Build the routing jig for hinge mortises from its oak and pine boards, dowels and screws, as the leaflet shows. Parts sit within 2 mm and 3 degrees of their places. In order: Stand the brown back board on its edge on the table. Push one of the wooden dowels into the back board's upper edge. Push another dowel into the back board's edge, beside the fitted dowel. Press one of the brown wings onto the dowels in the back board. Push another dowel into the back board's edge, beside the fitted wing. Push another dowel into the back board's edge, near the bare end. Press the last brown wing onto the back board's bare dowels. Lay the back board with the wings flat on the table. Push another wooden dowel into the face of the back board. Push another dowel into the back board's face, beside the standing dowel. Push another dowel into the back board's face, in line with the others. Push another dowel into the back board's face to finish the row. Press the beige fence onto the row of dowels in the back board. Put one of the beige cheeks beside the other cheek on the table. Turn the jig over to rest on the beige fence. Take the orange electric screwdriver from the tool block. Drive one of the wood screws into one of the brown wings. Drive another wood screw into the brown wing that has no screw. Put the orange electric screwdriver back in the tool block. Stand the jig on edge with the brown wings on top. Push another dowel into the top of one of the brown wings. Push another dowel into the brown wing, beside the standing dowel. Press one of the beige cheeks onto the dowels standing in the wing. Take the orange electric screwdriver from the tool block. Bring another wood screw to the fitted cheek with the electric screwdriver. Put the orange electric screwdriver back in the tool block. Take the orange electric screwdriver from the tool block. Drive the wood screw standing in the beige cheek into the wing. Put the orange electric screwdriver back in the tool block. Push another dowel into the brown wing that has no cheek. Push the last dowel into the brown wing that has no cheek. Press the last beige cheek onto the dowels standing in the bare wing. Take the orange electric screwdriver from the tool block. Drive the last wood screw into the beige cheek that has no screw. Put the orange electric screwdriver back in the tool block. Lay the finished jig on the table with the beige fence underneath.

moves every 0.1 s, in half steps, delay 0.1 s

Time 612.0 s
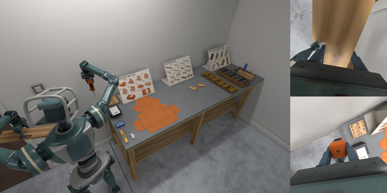C540 R365710564494598520595500531042e432678520 L252754450500600500485500599076e260687376

hold
B497500500
B490500499
B479500497
B468500496
B457500495
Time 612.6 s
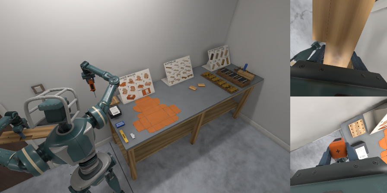C540 R368710561494598520595500531042e436678517 L255754448500600500485500599076e263687374

B449499495
B442499494
B437500493
B434500492
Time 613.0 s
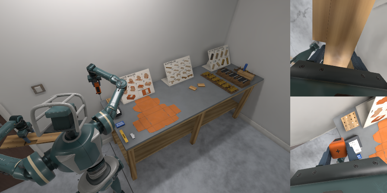C540 R387710548494598520596500529042e454678503 L272754437500600500486500599076e278687363

B432500492
B432500492
B433500492
B437500493
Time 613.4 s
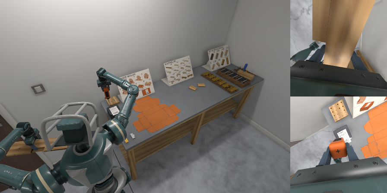C540 R409710531494598521596500527042e477678482 L292754422499600500489500599076e299687346

B442500494
B450500494
B459500495
B469499496
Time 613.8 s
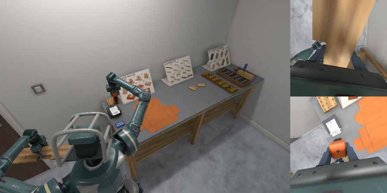C540 R431710514495598521597500525042e498678464 L312754407499600500491500600076e317687332

B479499498
B490500499
B498500500
B500498499
